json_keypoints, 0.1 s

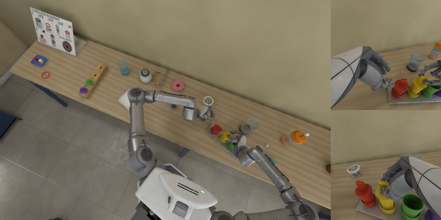R 616 -103 158, 10 64 -76, 99 -11 4, 12, tips 16 36 133, 25 64 136, 7 64 134, -11 47 60. L 602 73 227, 9 -64 -77, -99 -13 -1, 20, tips 16 -33 134, 25 -69 135, 7 -69 135, -11 -43 71. Base. Camera 91 107 1365, 29 21 -93, 62 -78 2
{"right": {"points": [604.2, -180.1, 248.9, 600.3, -101.4, 156.9, 632.6, -105.1, 158.1], "thumb": [16.2, 35.7, 133.0], "index": [25.2, 64.3, 135.7], "middle": [6.9, 64.4, 134.4], "ring": [-10.7, 46.8, 60.3]}, "left": {"points": [591.4, 149.5, 319.2, 582.6, 70.6, 227.1, 622.0, 75.8, 227.5], "thumb": [15.6, -32.9, 134.2], "index": [25.1, -68.7, 135.3], "middle": [7.1, -68.8, 134.8], "ring": [-10.6, -43.3, 71.4]}, "base": [0.0, 0.0, 0.000]}

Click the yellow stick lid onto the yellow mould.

{"right": {"points": [630.3, -160.5, 285.4, 621.6, -81.1, 193.4, 663.8, -86.7, 194.5], "thumb": [15.3, 31.1, 133.3], "index": [25.4, 70.8, 135.7], "middle": [6.9, 69.4, 135.5], "ring": [-10.7, 44.8, 66.3]}, "left": {"points": [583.7, 189.9, 324.6, 574.8, 110.9, 232.6, 614.1, 116.0, 232.9], "thumb": [15.6, -32.2, 134.3], "index": [25.0, -68.3, 135.3], "middle": [7.4, -68.7, 134.8], "ring": [-10.6, -43.4, 70.8]}, "base": [-0.1, 0.0, 0.000]}
